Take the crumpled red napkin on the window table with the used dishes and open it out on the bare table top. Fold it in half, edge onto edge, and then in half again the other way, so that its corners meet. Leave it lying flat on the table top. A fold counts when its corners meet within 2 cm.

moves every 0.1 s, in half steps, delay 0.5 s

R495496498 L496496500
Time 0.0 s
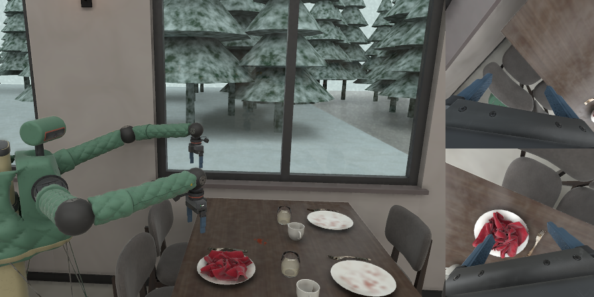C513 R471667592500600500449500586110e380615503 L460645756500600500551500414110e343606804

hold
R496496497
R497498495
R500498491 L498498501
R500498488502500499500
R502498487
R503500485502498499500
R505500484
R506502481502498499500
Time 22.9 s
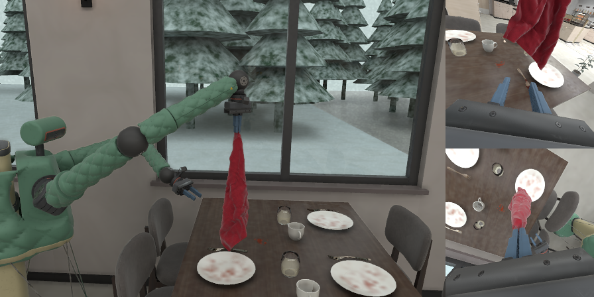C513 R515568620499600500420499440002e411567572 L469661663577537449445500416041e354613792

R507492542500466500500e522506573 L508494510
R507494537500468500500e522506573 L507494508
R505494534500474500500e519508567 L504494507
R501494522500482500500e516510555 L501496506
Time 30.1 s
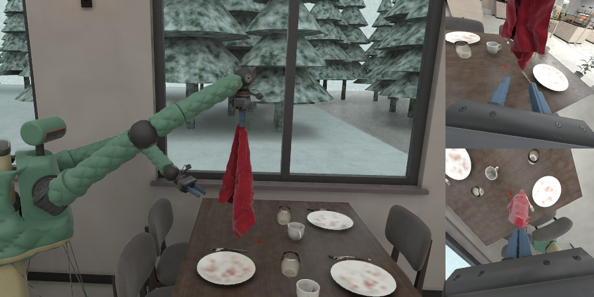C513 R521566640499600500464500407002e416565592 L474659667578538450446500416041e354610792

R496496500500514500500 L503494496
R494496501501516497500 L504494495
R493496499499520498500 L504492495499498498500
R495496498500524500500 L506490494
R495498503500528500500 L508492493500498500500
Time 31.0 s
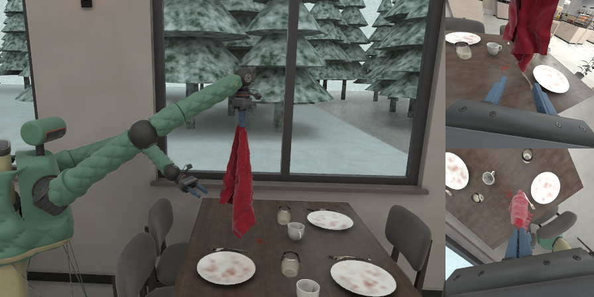C513 R521565639500600500448499415002e416565593 L476658666579537452448500415055e355611790

R494494501500536500500 L510488492
R494498501500534500500 L509490491500498500500e513494474
R496498500500532500500 L509490491e513496474
R495496498500528500500 L508490493e513500477
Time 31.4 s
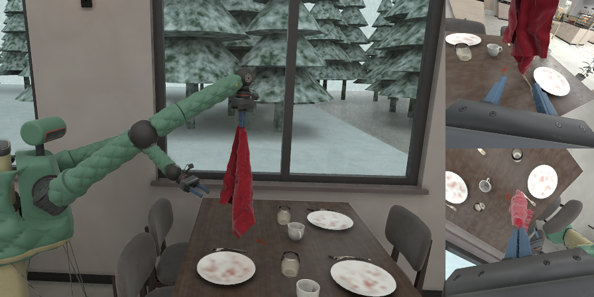C513 R521566639499600500429499429002e415564593 L479657664580537452449500414055e357609786

R494496501499526498500 L506490494500498500500e512502480
R495496503499522498500 L504492495e513504482
R494496501500518500500 L503494496e511502483
R494496501500516500500 L503494496499498498500e511504483
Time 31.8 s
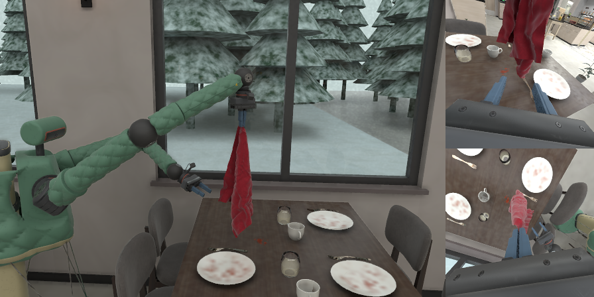C513 R521566640499600500413499450002e415564593 L481656662580538453450500413055e358607783

R496498500500512500500 L503494496e510508485
R496496500500510500500 L501494497e510506485
Le508504489
hold
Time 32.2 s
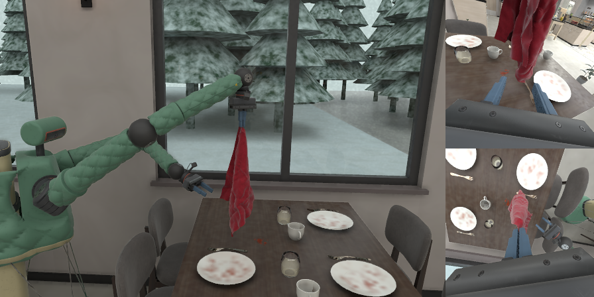C513 R521565640500600500406500467002e415563593 L483654661580538454451500413055e359606781

hold
hold
hold
hold
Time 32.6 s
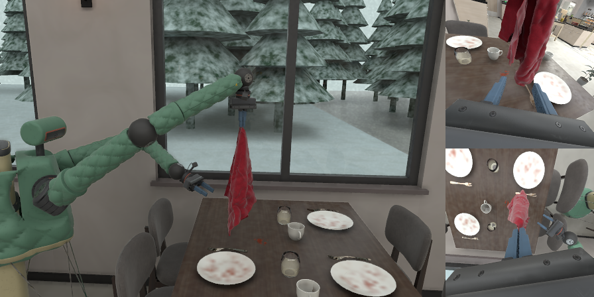C513 R521566639499600500403499476002e414563593 L484654660581537455451500413055e360606780

R494498501
R494500501
hold
hold
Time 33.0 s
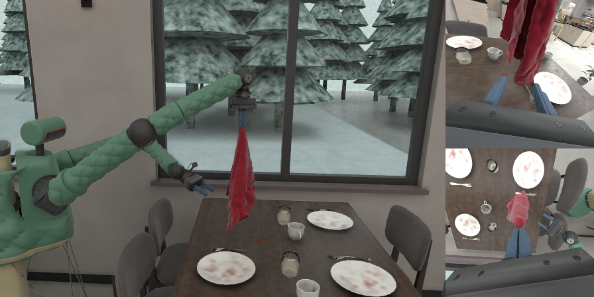C513 R521566639499600500403499476002e414563593 L484654660581537455451500413055e360606780

hold
hold
hold
hold
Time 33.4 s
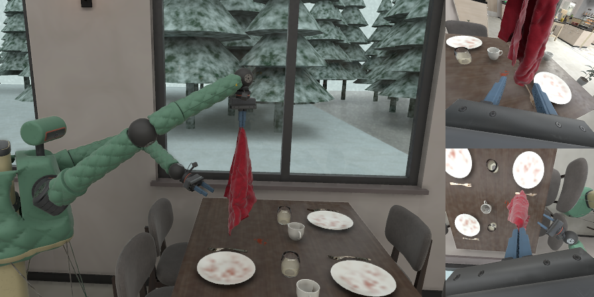C513 R521566639499600500403499476002e414563592 L484654660581537455451500413055e360606780

hold
hold
hold
hold
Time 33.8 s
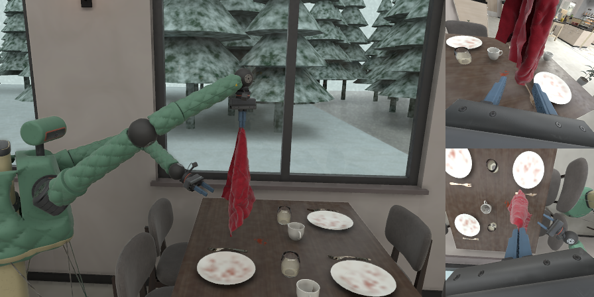C513 R521566639499600500403499476002e414563592 L484654660581537455451500413055e360606780

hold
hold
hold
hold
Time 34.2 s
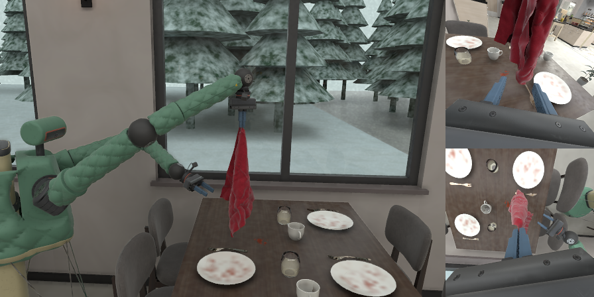C513 R521566639499600500403499476002e414563592 L484654660581537455451500413055e360606780

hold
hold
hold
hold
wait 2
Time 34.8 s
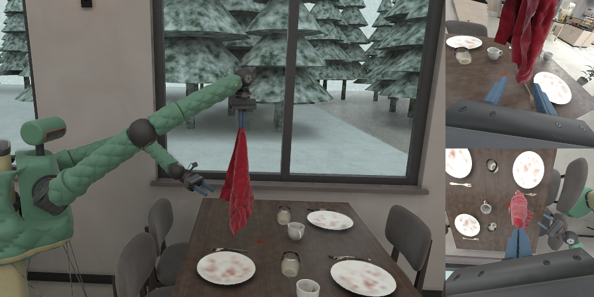C513 R521566639499600500403499476002e414563592 L484654660581537455451500413055e360606780

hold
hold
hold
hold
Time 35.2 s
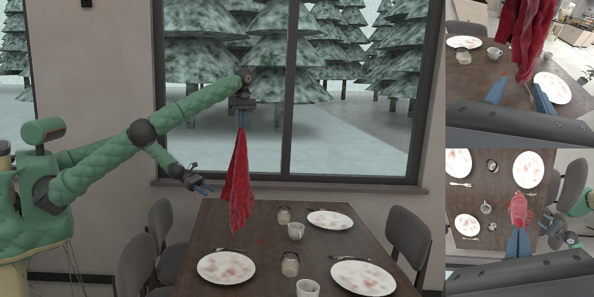C513 R521566639499600500403499476002e414563592 L484654660581537455451500413055e360606780

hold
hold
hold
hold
